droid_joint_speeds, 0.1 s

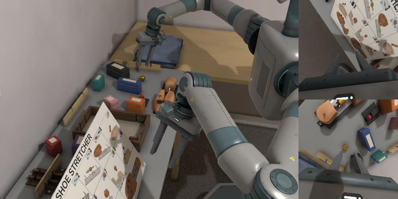R joints 99 76 -102 115 -100 75 -77, 553 -466 104, 24 -2 -97, 86 47 21, 45. L joints 85 62 -70 135 82 -100 121, 502 312 192, 30 5 -95, 75 -63 20, 60. Torso joints 674. Base. Camera 582 1069 905, -4 -83 -55, -100 3 2

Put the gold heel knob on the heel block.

[-0.01, -0.13, 0.03, -0.21, 0.24, 0.19, -1.15, 0.65, 0.00, 0.00, 0.00, 0.00, 0.00, 0.00, 0.00, 0.53, 0.000, 0.000, 0.000, 0.00]
